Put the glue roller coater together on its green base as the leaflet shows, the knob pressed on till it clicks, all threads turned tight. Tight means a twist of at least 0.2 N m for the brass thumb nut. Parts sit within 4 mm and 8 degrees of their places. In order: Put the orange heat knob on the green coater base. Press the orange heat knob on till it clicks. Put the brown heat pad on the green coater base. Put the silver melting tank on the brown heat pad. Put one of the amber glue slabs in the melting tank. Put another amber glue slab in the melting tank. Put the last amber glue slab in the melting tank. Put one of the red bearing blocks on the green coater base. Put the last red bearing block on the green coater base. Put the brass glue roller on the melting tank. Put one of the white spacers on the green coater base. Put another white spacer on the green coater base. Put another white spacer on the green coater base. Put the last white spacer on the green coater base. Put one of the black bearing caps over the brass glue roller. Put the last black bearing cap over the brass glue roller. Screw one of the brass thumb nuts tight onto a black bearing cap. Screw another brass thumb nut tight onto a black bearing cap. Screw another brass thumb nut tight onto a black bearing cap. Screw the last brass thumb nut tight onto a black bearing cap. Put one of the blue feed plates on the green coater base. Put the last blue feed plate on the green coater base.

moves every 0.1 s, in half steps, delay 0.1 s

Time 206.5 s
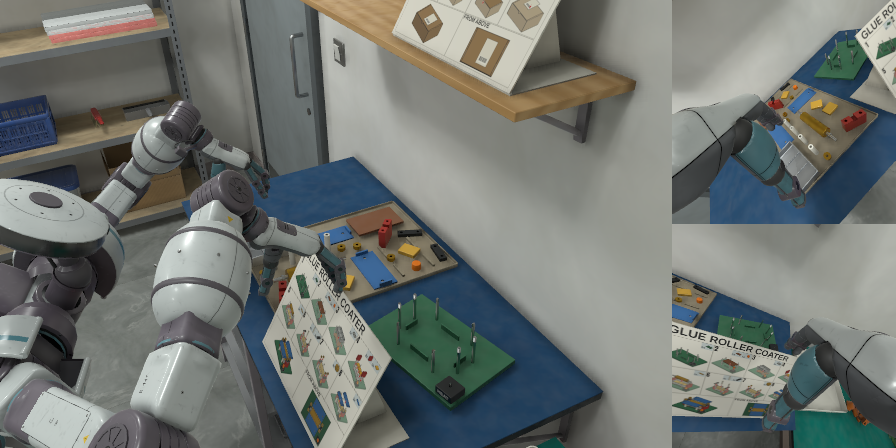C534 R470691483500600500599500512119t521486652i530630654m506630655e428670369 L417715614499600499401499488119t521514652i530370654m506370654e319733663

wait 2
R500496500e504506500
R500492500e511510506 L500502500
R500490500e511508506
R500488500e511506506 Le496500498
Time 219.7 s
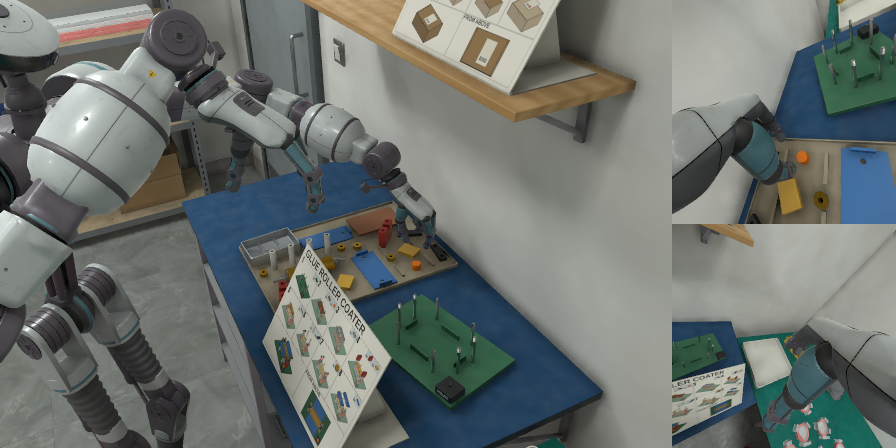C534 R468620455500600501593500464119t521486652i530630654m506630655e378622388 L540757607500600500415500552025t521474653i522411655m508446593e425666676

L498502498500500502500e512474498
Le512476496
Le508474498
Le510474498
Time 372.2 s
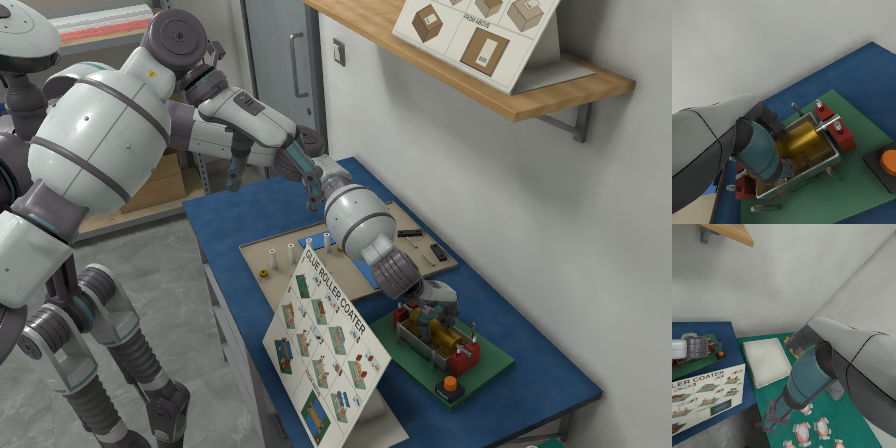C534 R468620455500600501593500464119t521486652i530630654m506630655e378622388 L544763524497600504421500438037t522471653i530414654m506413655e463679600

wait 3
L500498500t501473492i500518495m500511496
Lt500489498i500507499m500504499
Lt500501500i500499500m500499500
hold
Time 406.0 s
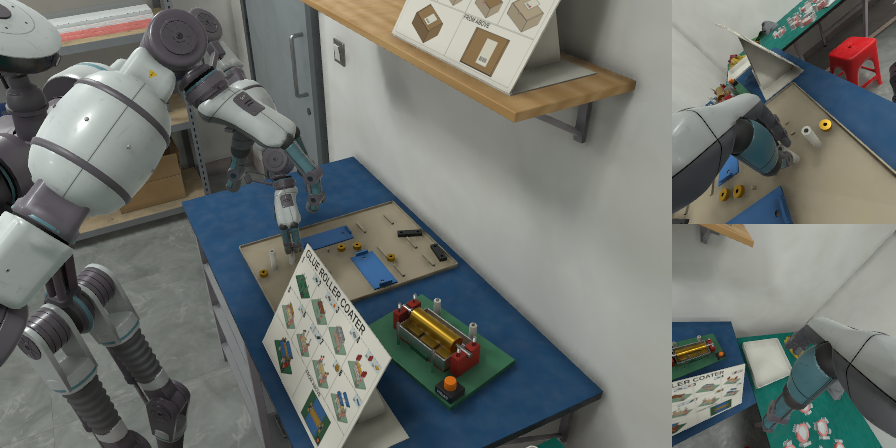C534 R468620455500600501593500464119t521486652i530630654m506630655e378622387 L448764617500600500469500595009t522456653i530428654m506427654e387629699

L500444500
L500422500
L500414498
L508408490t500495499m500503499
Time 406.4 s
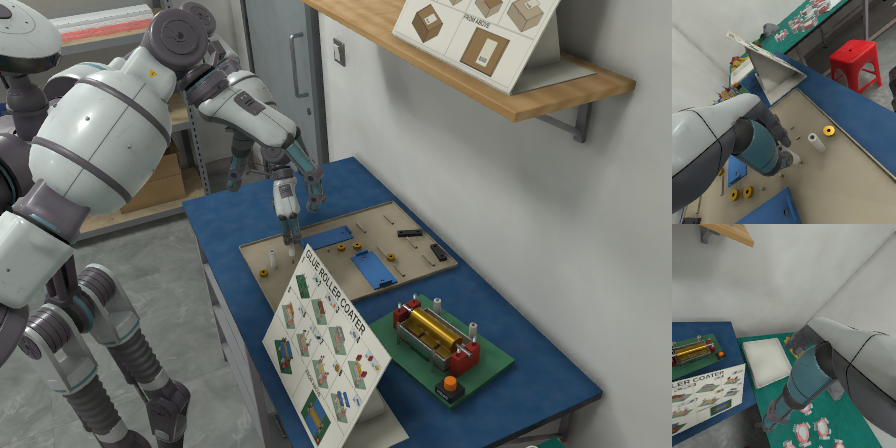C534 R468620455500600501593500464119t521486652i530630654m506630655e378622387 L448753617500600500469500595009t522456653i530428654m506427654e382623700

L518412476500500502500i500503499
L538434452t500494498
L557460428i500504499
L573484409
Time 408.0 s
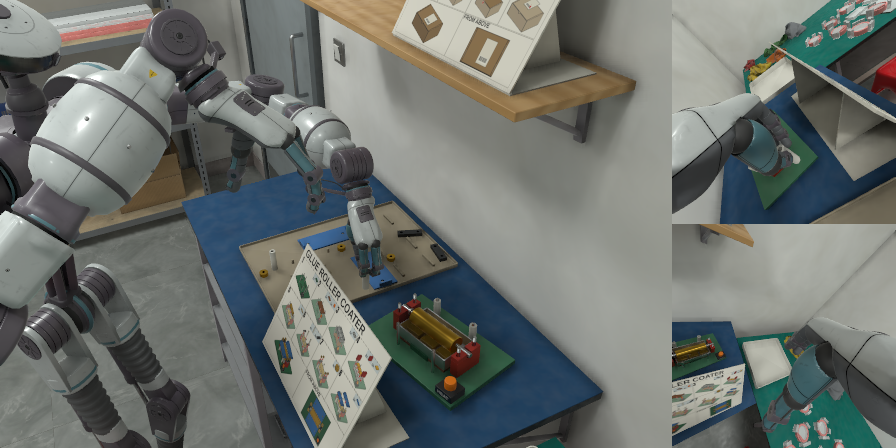C534 R468620455500600501593500464119t521486652i530630654m506630655e378622388 L504733545498600500464499593007t522456653i530429654m506427655e436669664

L583502395500498496500e567526390
L581500397500498498500e561520388
L577504401500498498500e555518388
L571502411e545512398
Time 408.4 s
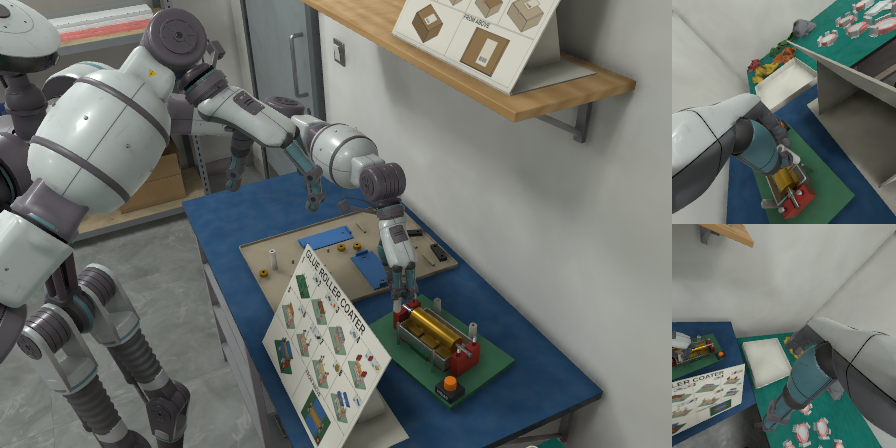C534 R468620455500600501593500464119t521486652i530630654m506630655e378622388 L522733522498600500462499593007t522456653i530429654m506427655e451676640

L561504422500498496500e535506408
L548510440
L534518456
L520528476500500498500
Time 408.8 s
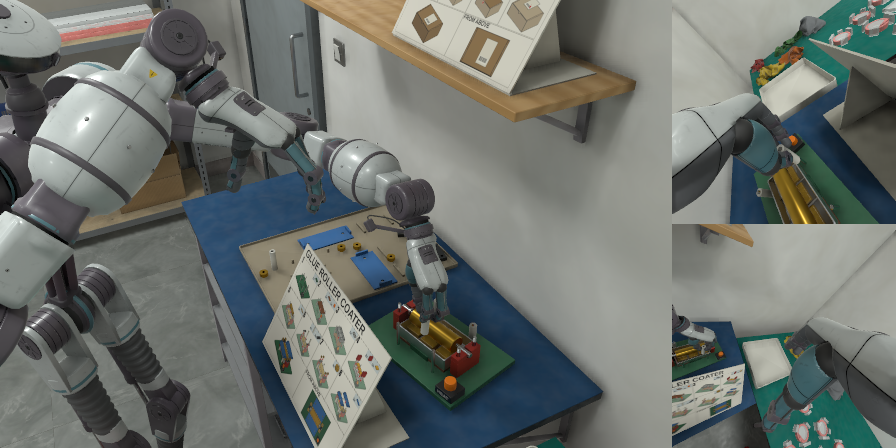C534 R468620455500600501593500464119t521486652i530630654m506630655e378622388 L535734505499600501461499592007t522456653i530429654m506427655e459678620

L510526490m500505497
L504516500t499495499i499502500m500505498
Lt499496499i499501500m500504498
hold
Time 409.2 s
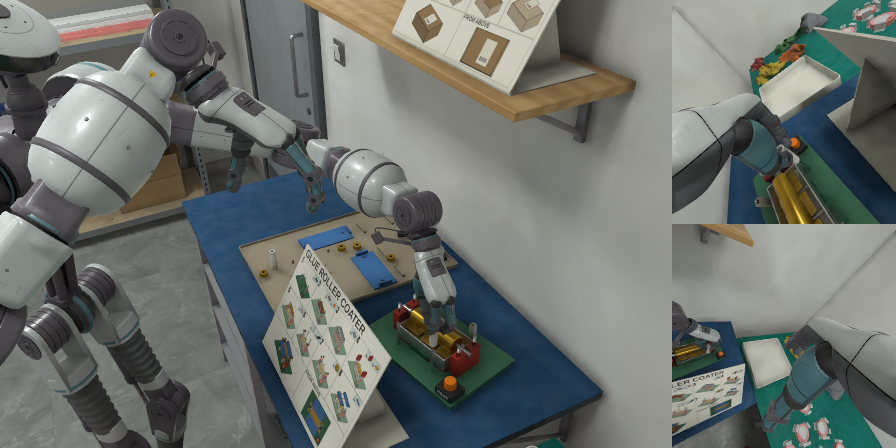C534 R468620455500600501593500464119t521486652i530630654m506630655e378622388 L538739502499600501461499592008t522456653i530429654m506428654e460680615

hold
Lt499496499m500503499
hold
L502502500
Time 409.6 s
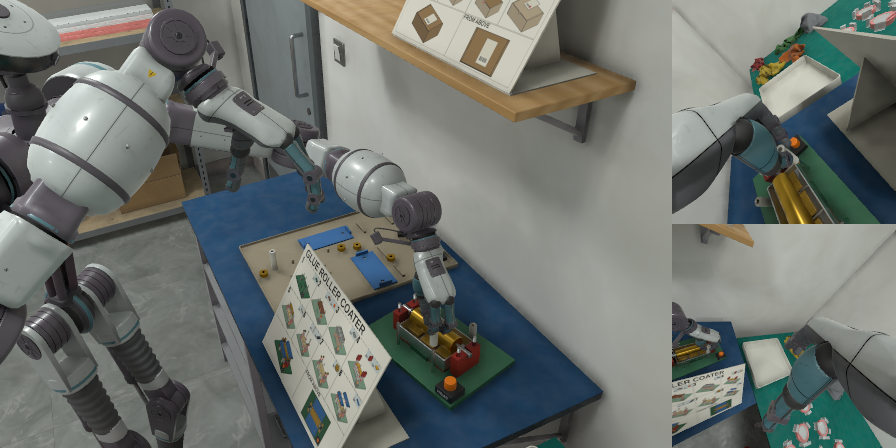C534 R468620455500600501593500464119t521486652i530630654m506630655e378622388 L538739502500600501461499592008t522456653i529429654m506428654e460680615

L500506500498500500500i500501500
L498508500496500500500
L498510502496500500500t499497499
L500512502496500500500m500502499
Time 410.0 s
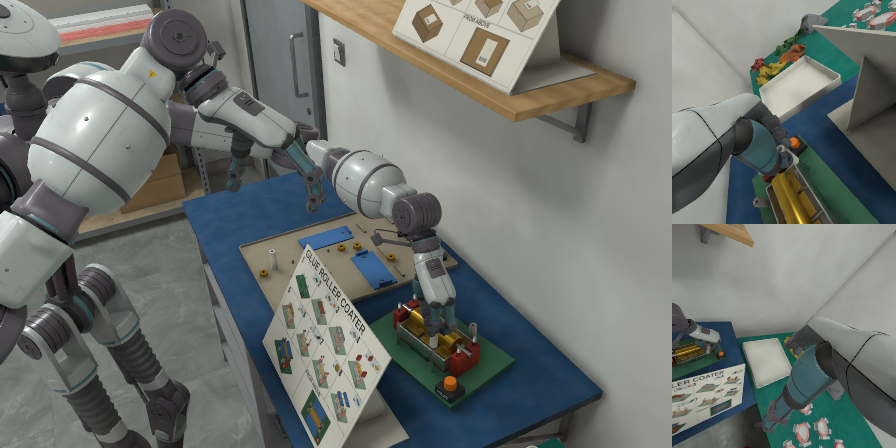C534 R468620455500600501593500464119t521486652i530630654m506630655e378622388 L538740502500600499461501592008t521457653i530428655m506427654e459681615

L500512502t499498499i500500499
L500512500498500500500
L500510500t499497499
L500510500t499495499i500502500m501503499
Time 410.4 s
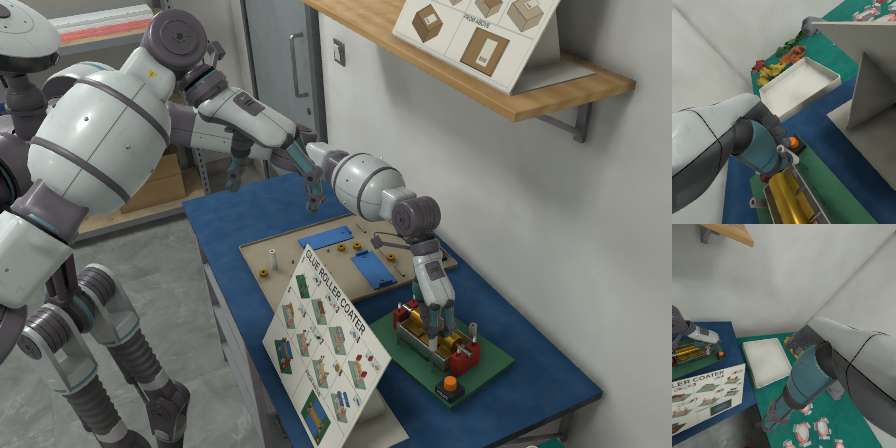C534 R468620455500600501593500464119t521486652i530630654m506630655e378622388 L538742502500600497461503592009t521457653i530428654m505427654e459683616

L500508500
hold
hold
hold
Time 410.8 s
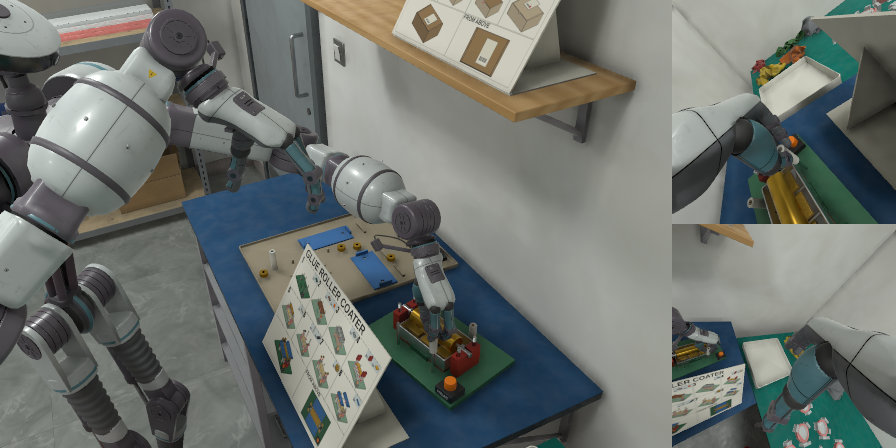C534 R468620455500600501593500464119t521486652i530630654m506630655e378622388 L538744502500600497461503592008t521457653i530429654m506427655e458683615

L498518500i500501500
L498536500t500496499
L500550500
L502550500t499497499m500503499
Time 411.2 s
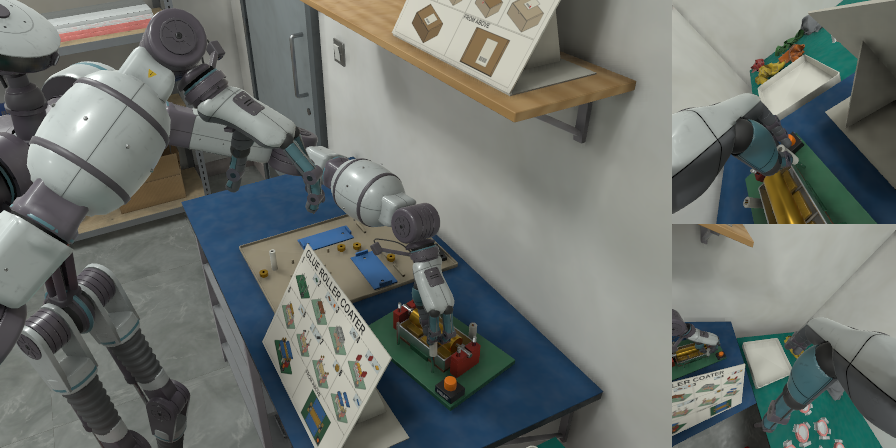C534 R468620455500600501593500464119t521486652i530630654m506630655e378622388 L538748502499600497461503592008t521457653i530429655m506427655e458685615

L500548500m500502499e496514492
L500542500t499498499i500500499
L500530500
L498522500t500497499m500503499
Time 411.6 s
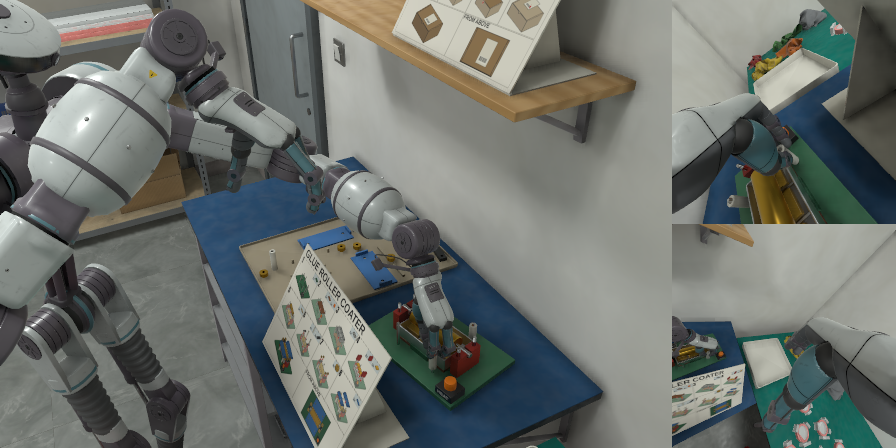C534 R468620455500600501593500464119t521486652i530630654m506630655e378622388 L538758502500600497461503592009t521457653i530429654m506427655e457689613

Lt500496499i500502500
L500504500m500504499
Lt500496499
hold
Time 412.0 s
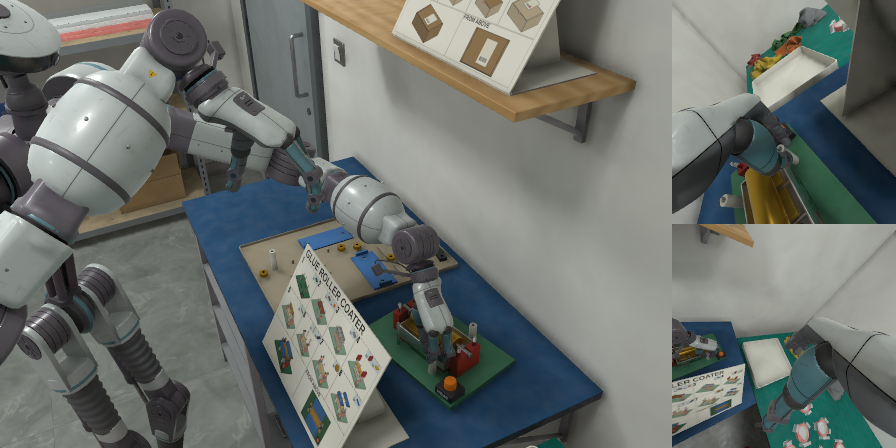C534 R468620455500600501593500464119t521486652i530630654m506630655e378622388 L538761502500600497461503592008t521456653i530429654m506427655e456690612

Lm500503499
Lt500499500i500501500m500501500
Lt500501500i500499500m500499500
hold
Lt500501500i500499500m500499500
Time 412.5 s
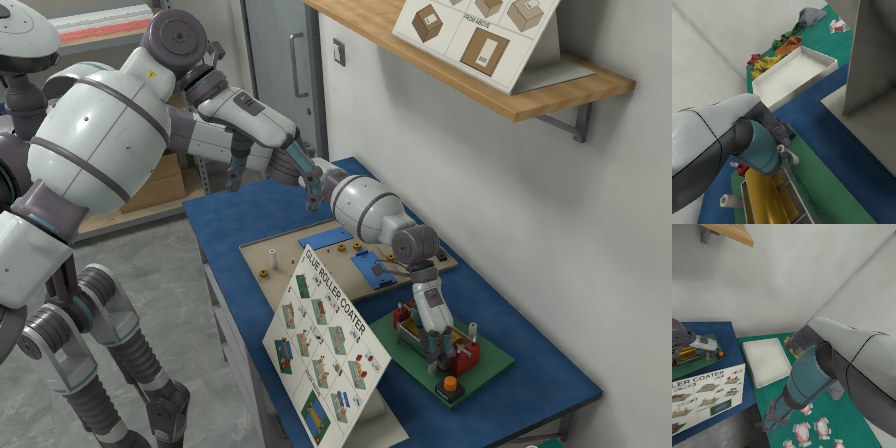C534 R468620455500600501593500464119t521486652i530630654m506630655e378622388 L538761502500600497461503592010t521457653i530428655m505426655e456690612

Lt500501500i500498500m500499500
Lt500503500i500496500m500497500
Lt500507500i500492500m500492499
Lt500507500i500492500m501492499
hold
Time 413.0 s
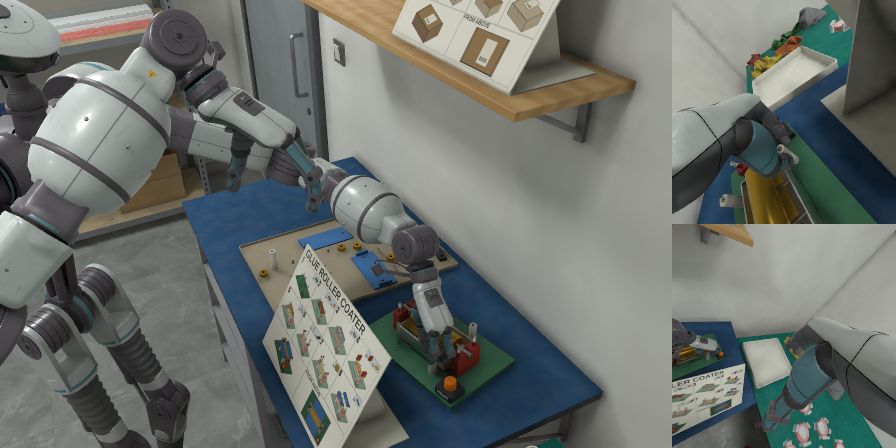C534 R468620455500600501593500464119t521486652i530630654m506630655e378622388 L538761502500600497461503592018t521461653i530423654m505422655e456690612

Lm500499500
hold
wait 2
L500496500
L500472500
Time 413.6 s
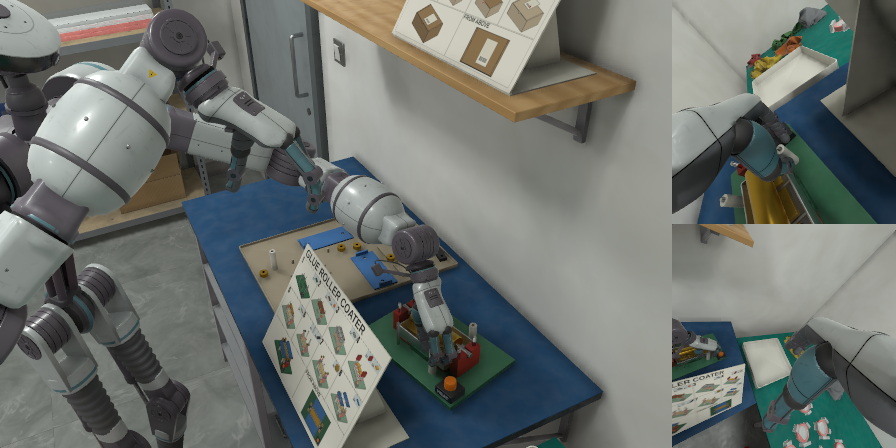C534 R468620455500600501593500464119t521486652i530630654m506630655e378622388 L538761502500600497461503592027t521465653i530418654m505418654e456690612

L498448502
L492436510500502500500
L478442524502506500500
L456464548502510500500e490480566
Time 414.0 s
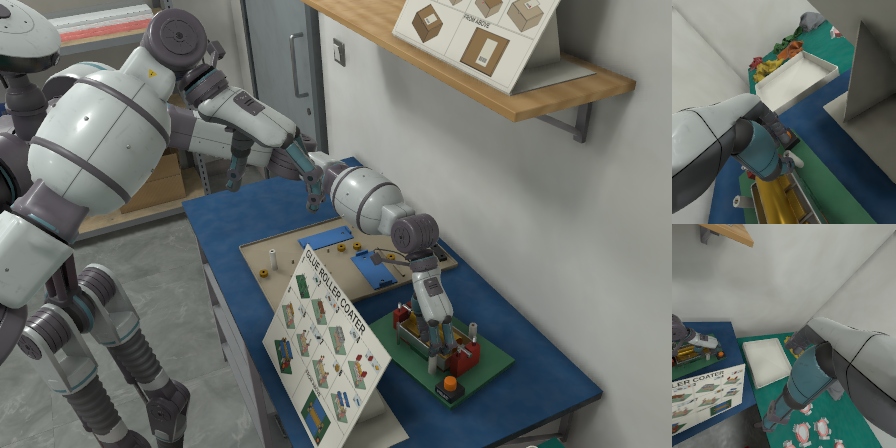C534 R468620455500600501593500464119t521486652i530630654m506630655e378622388 L537752503500600497462503592027t521465653i530418654m505418654e457687615

L437486570500514500500e475486590
L421500587500518502500e461490604
L413498595500520502500e453486608
L409498597500522502500e449482606
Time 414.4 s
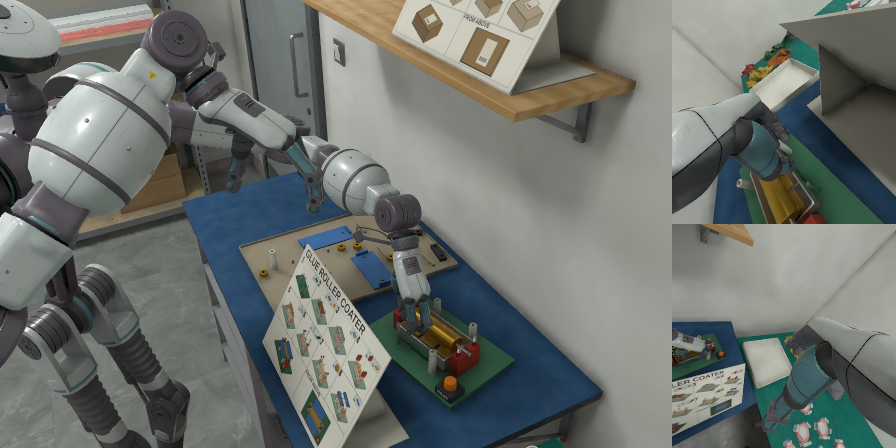C534 R468620455500600501593500464119t521486652i530630654m506630655e378622387 L525747516501600498471502596027t521465653i530418654m505418654e452683633

L409502597500524502500e447478602
L409504597500526502500e445472596
L411500597502526502500
L411500599502526502500
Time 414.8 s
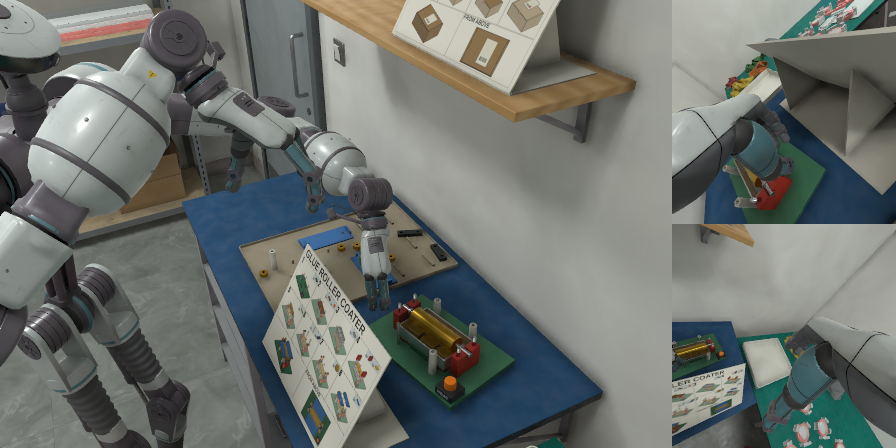C534 R468620455500600501593500464119t521486652i530630654m506630655e378623387 L505747537501600498488503599027t521466653i530418654m505418654e440678656

L409502599502526504500
L409502599500526504500
L409500597500526502500
L409502597502526502500
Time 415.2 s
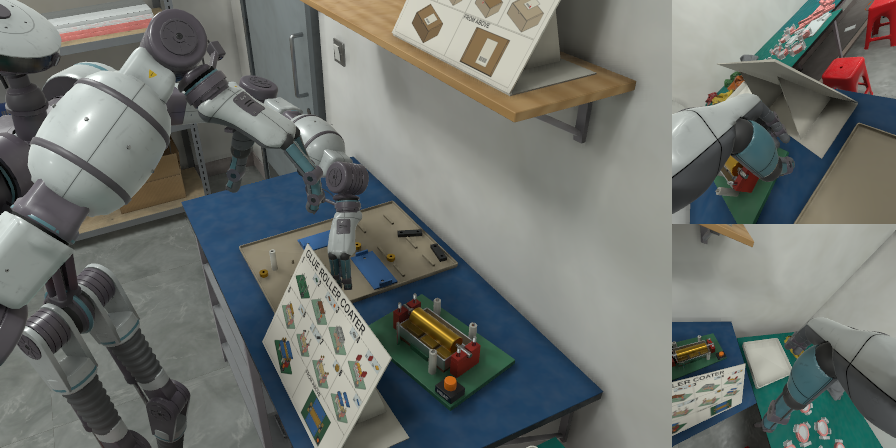C534 R468620455500600501593500464119t521486652i530630654m506630655e378622387 L486746558501600498507502600027t521466653i530418654m505418654e426669674

L409502597502526502500
L411502597502524502500
L411502597502524504500
L413500597502522502500
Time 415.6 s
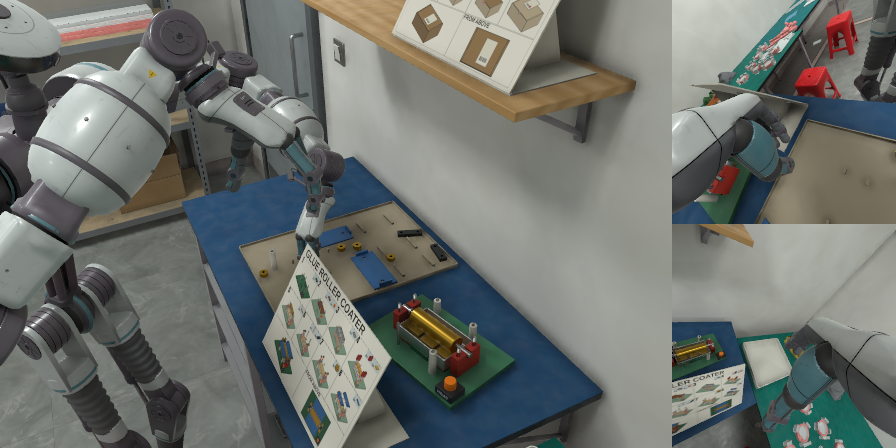C534 R468620455500600501593500464119t521486652i530630654m506630655e378622387 L466746579501600499525501597027t521466653i530418654m505418654e412655688

L415502593502520502500
L423504583502518502500
L431506573502514502500
L446510562500512502500e466452512
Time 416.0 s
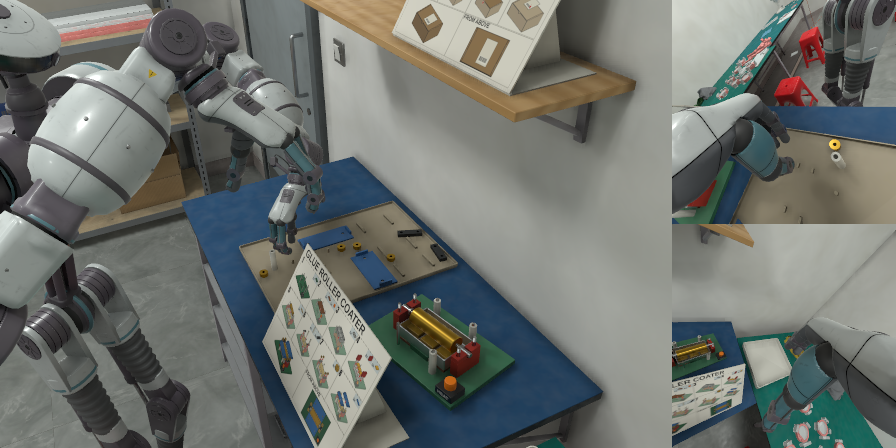C534 R468620455500600501593500464119t521486652i530630654m506630655e378622387 L448747599501600500540500592027t521466653i530418654m505418654e400636695

L458514548500508502500e474474508
L474518532502504502500e488486504
L484518518502502502500e498498500
L492514508
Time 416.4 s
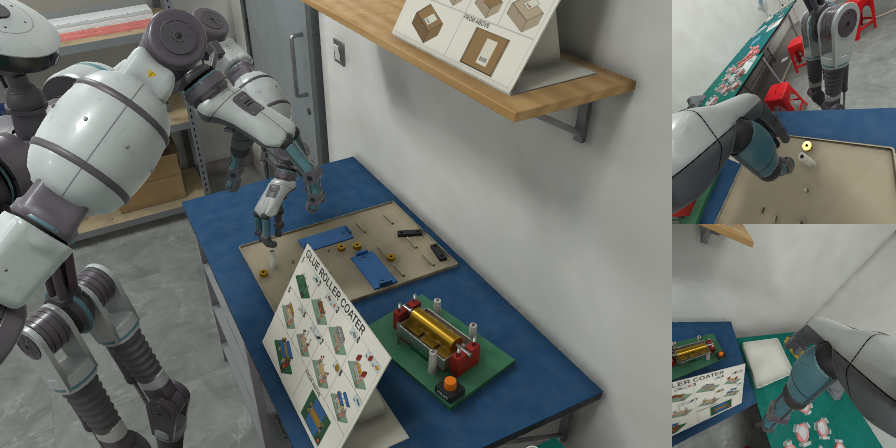C534 R468620455500600501593500464119t521486652i530630654m506630655e378622388 L438749609500600500545500589027t521466653i530418654m505418654e394628697

hold
hold
hold
hold
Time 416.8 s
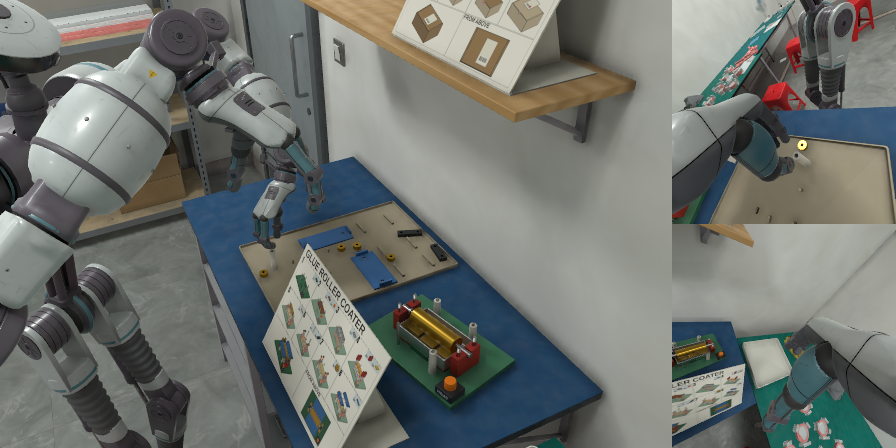C534 R468620455500600501593500464119t521486652i530630654m506630655e378622387 L437751610500600500546500589027t521466653i530418654m505418654e394628697

L500506502t500503500i500498500m500498500
L498512502
L496516502
L496520502
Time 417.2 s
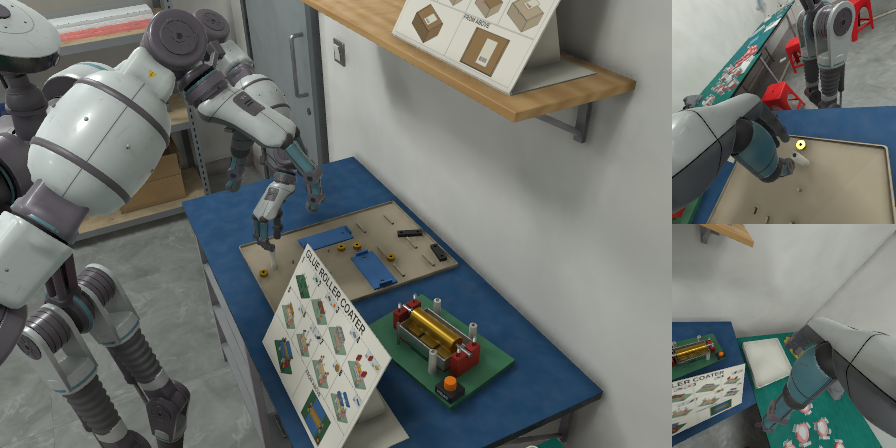C534 R468620455500600501593500464119t521486652i530630654m506630655e378622388 L436753610500600500546500589031t521468653i530416654m505416654e394629697

L494530502
L494540502
L496540500
L500534500
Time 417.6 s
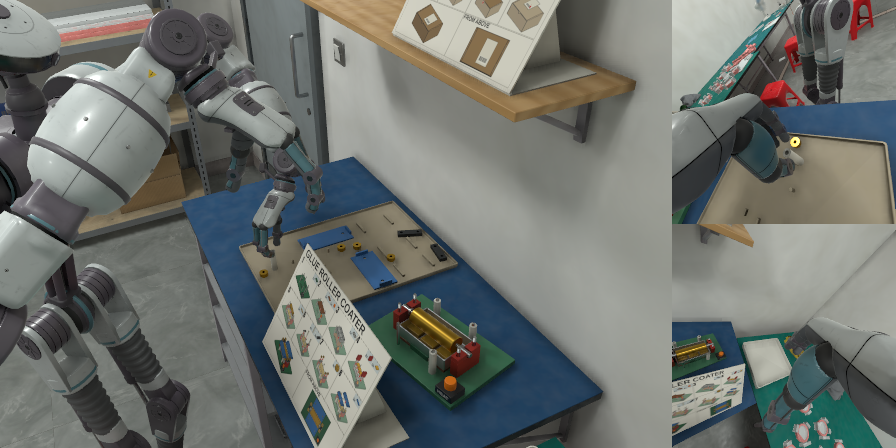C534 R468620455500600501593500464119t521486652i530630654m506630655e378622388 L435760611499600500546500589032t521468653i530416654m505416654e396632697

L500520500
hold
hold
hold
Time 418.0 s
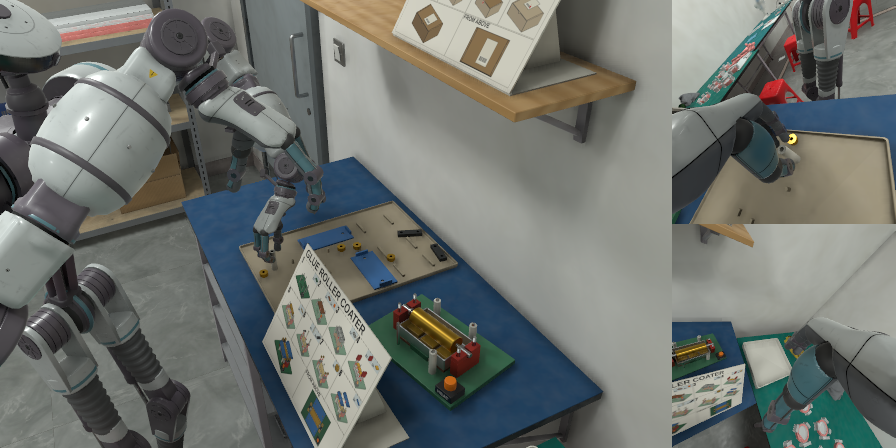C534 R468620455500600501593500464119t521486652i530630654m506630655e378622387 L435763611500600500546500589032t521468653i530416654m505416654e397635696

hold
Lt500497500i500503500m500503500
Lt500493500i500507500m500506500
Lt500490500i500509500m500509500
Lt500499500i500501500m500499500
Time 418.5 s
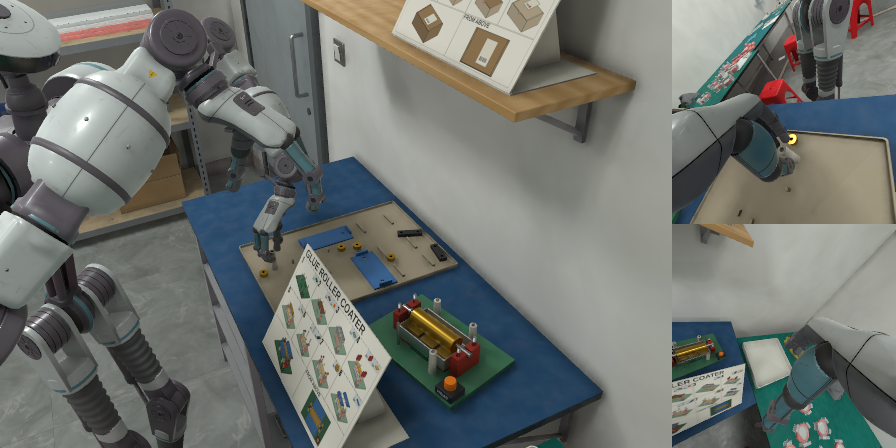C534 R468620455500600501593500464119t521486652i530630654m506630655e378622388 L435763611500600500546500589026t521465653i530419655m505419654e397635696

L500500500t501497499i500502499m500501500
Lt500501500i500502500m500501500
Lt500498500i500504500m500504500
Lt500498501i500503501m500504501
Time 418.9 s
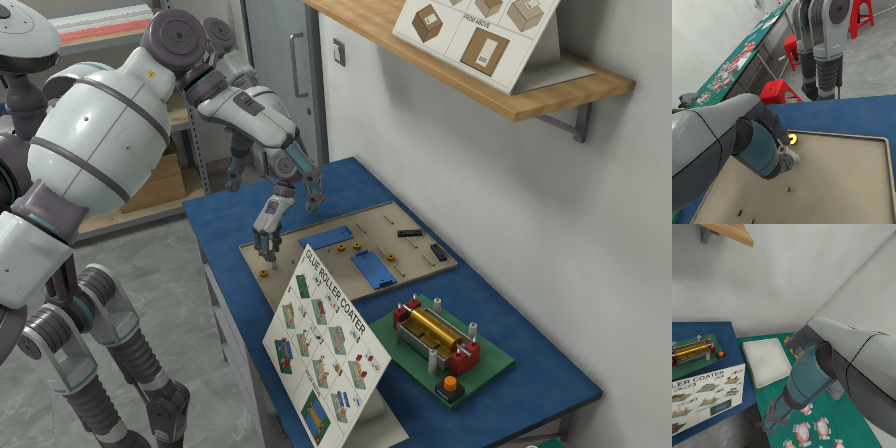C534 R468620455500600501593500464119t521486652i530630654m506630655e378622388 L435763611500600500546500589017t521461652i530424654m505422654e397635696

Lt500497500i500503500m500504500
Lt500496500
Lt500498499i500503499m500501499
Lt501497499i500504499
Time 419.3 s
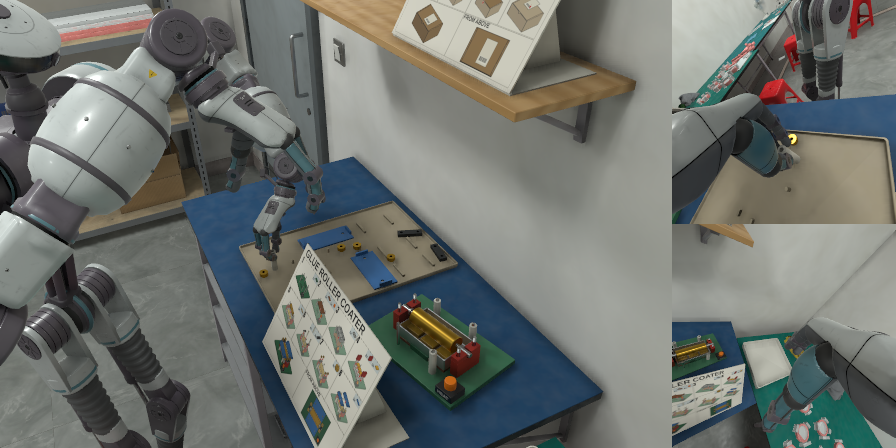C534 R468620455500600501593500464119t521486652i530630654m506630655e378622388 L435763611500600500546500589012t521459653i530427655m505427654e397635696

Lt501498499i500503499
Lt501497499m500501500
Li499503499
hold
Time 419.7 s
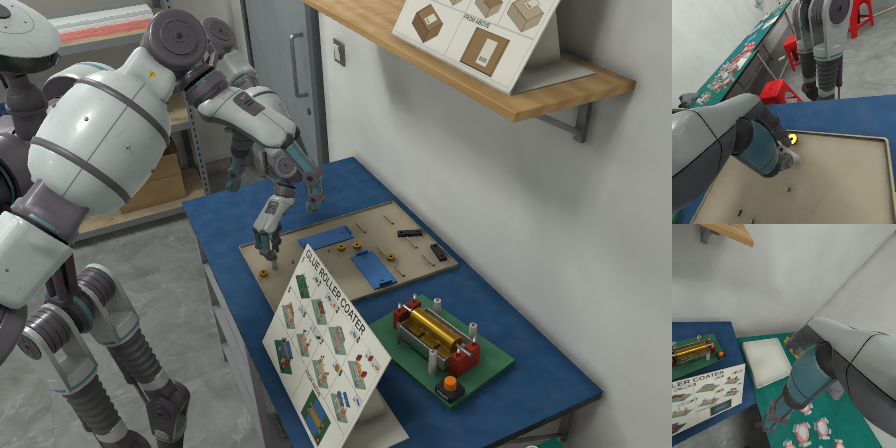C534 R468620455500600501593500464119t521486652i530630654m506630655e378622388 L435763611500600500546500589010t521458652i530428654m505427654e397635696

Lt500498500
hold
Lt500496500
Lt501497500
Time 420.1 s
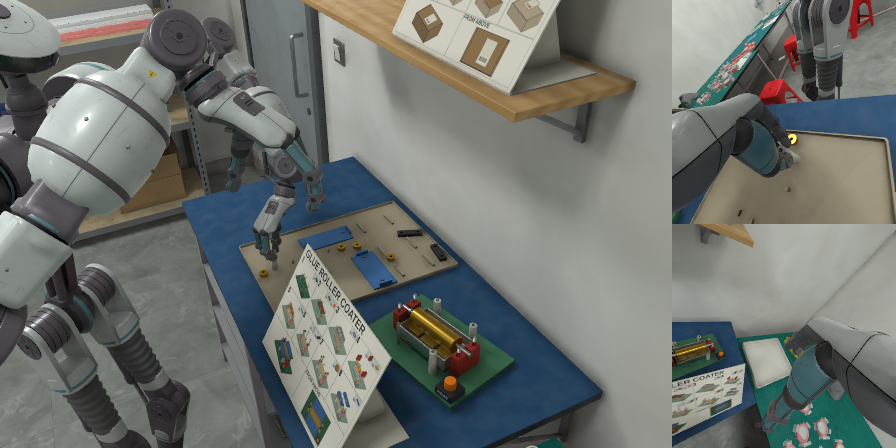C534 R468620455500600501593500464119t521486652i530630654m506630655e378622388 L435763611500600500546500589010t521458653i529429654m505428654e397635696

Lt501496499
Li500503499
hold
Lt500496499i500504499m500502499
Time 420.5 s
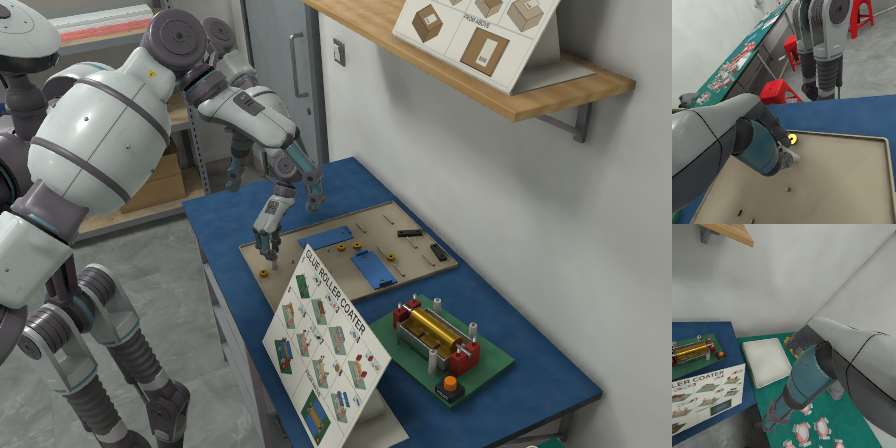C534 R468620455500600501593500464119t521486652i530630654m506630655e378622388 L435763611500600500546500589009t521457653i529428654m505427654e397635696

L500486500
L500462500
L500436500
L498422500
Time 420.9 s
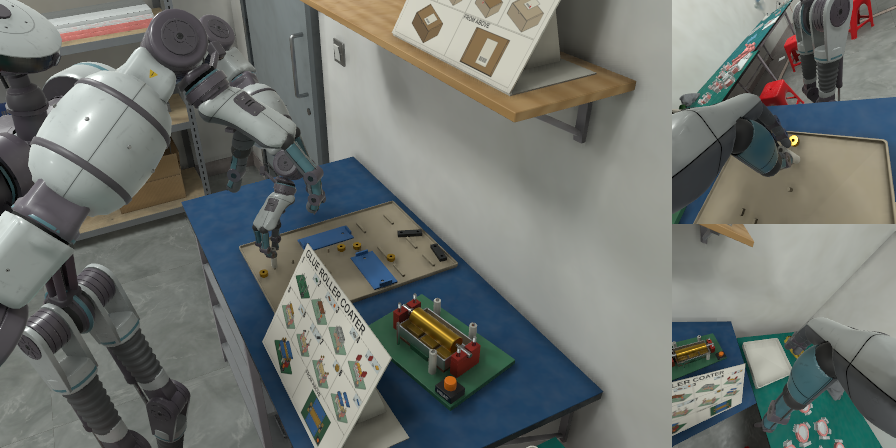C534 R468620455500600501593500464119t521486652i530630654m506630655e378622388 L435760611500600500546500589009t521457653i530429654m505428654e396632697

L504412496t501495499
L514408492t501494498m501502499
L528422482500496500500t501493498i500504499m501503499
L542446472500494500500
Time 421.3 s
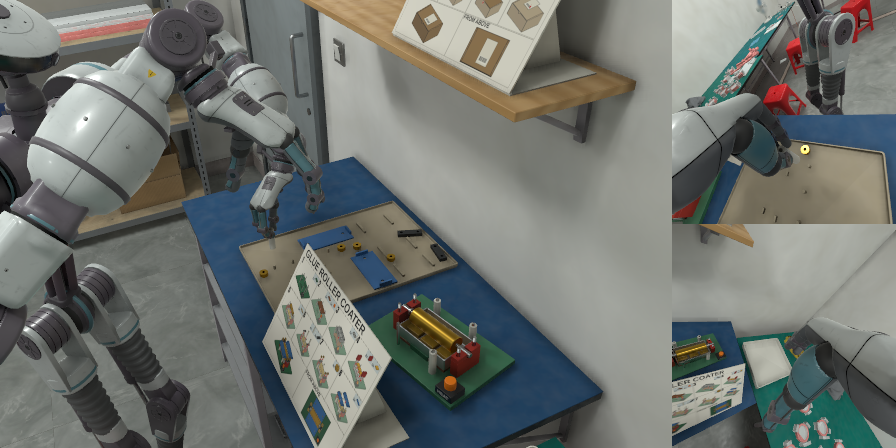C534 R468620455500600501593500464119t521486652i530630654m506630655e378622388 L436741610500600500545500589008t521457653i530429654m506428654e390622698

L544470470498494502500
L538488476498494502500
L530498480500496500500t501495499
L526500484500496500500t501496499i500503499m500502499
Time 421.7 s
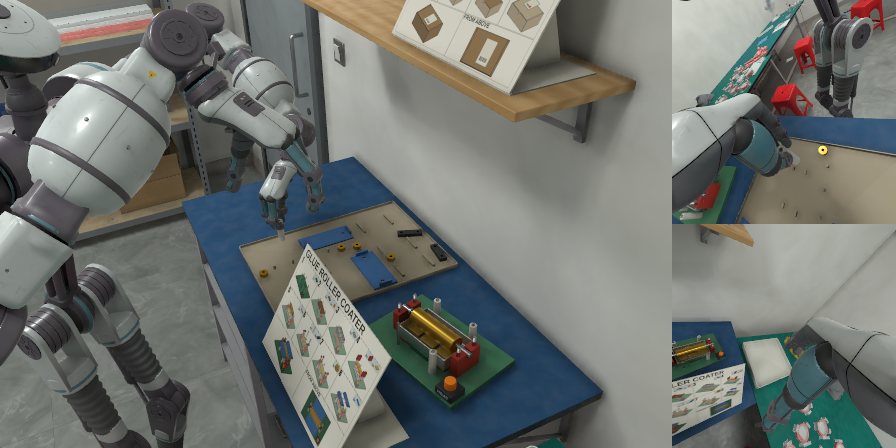C534 R468620455500600501593500464119t521486652i530630654m506630655e378622387 L445733604499600500541500591008t521457653i530429655m506428654e392625697

L524498482500496498500
L524500482500496498500
L526500482500496500500
L526500482500496500500
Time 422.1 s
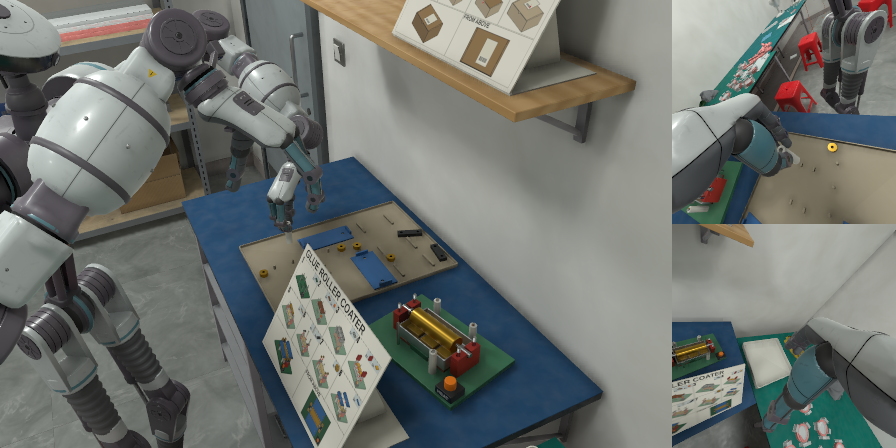C534 R468620455500600501593500464119t521486652i530630654m506630655e378622388 L450733601500600500539500592008t521457653i530429654m506428654e396630697

L526500482500494500500
L526500480500494500500
L536500474500494498500
L554500460500490498500
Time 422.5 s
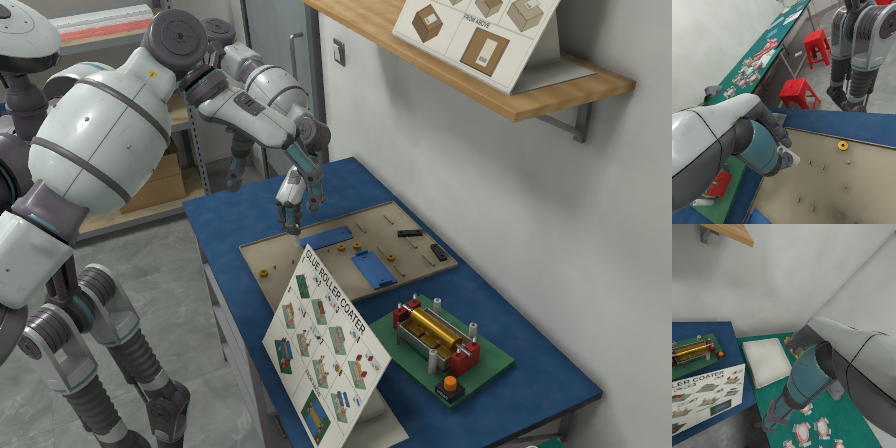C534 R468620455500600501593500464119t521486652i530630654m506630655e378622388 L456733597499600500535500594008t521457653i530429654m506428654e400636695

L572500443500486500500
L591500429500482500500
L597500419500480500500
L597498413500478498500t501494498e570572443
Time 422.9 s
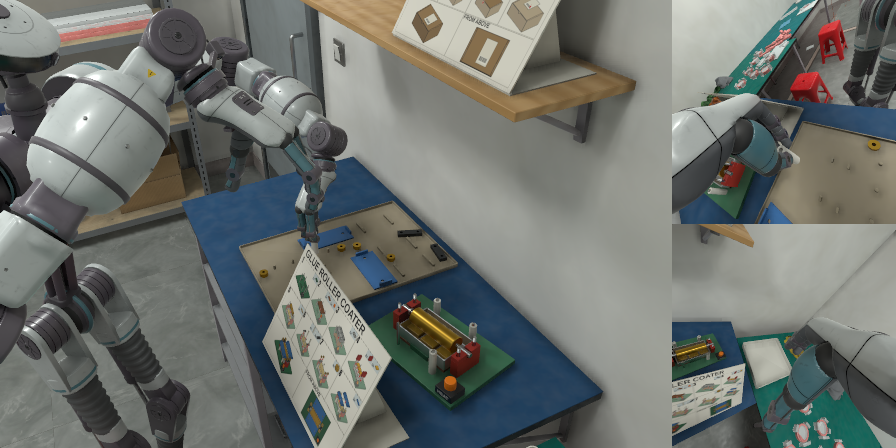C534 R468620455500600501593500464119t521486652i530630654m506630655e378622388 L471733585499600500526500597008t521457653i530429654m506428654e410650689

L591498411500478498500t501493498i500504499m500503499
L589496407500478496500
L583502403500480498500
L579500397500480498500
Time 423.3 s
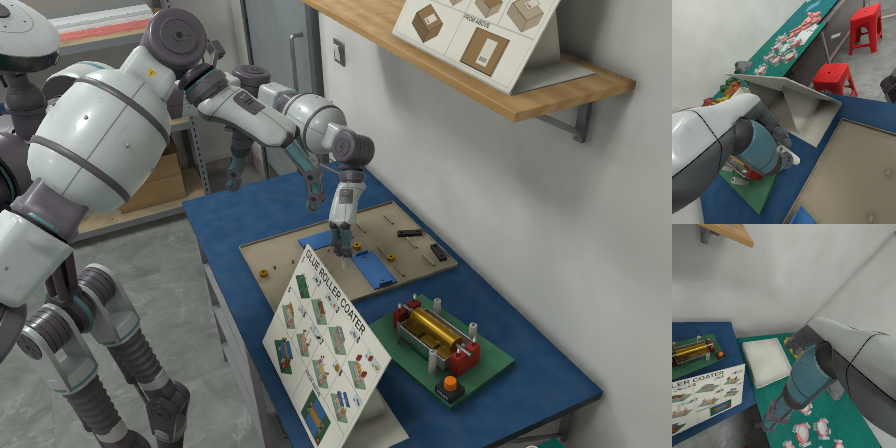C534 R468620455500600501593500464119t521486652i530630654m506630655e378622388 L492732566499600500510500599008t521457653i530429655m506428654e426665675

L575498395500480498500e565538418
L569500396500482496500e561530418
L561498404498484496500e553526420
L553498414498486498500e545520426
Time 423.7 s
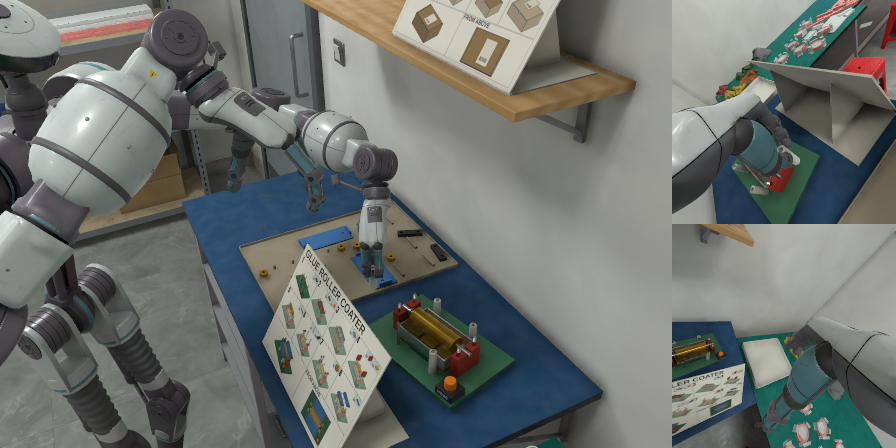C534 R468620455500600501593500464119t521486652i530630654m506630655e378622388 L508732544499600501496499600008t521457653i530429655m506428654e441675657

L545502430500488498500
L532516446500492496500
L522524466500496496500
L510526484
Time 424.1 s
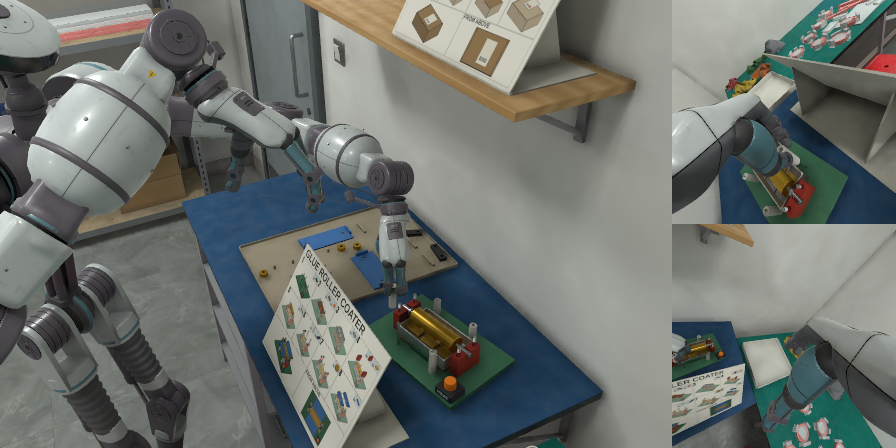C534 R468620455500600501593500464119t521486652i530630654m506630655e378622388 L518734528499600500487500599008t521457653i530429655m506428654e449679642

L504520496t501495499
L500510500t501496499i499503499m500502499
hold
hold
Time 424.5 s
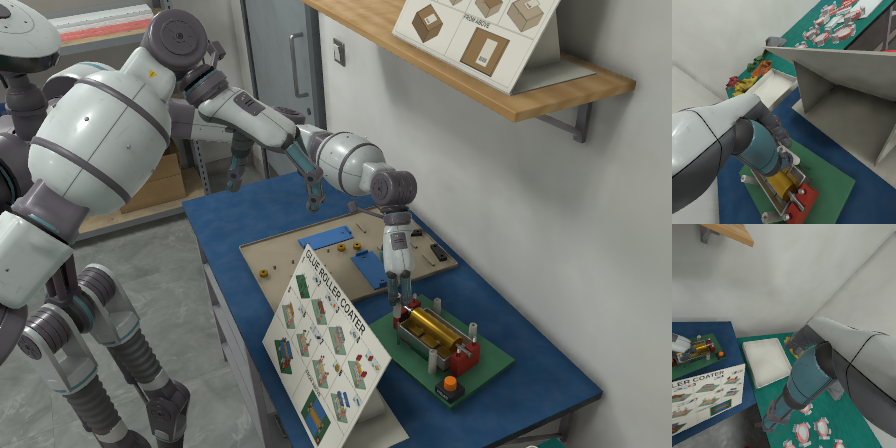C534 R468620455500600501593500464119t521486652i530630654m506630655e378622388 L520738526500600500487500599008t521457653i530429655m506428654e449681640

L500502500
hold
hold
L500502500
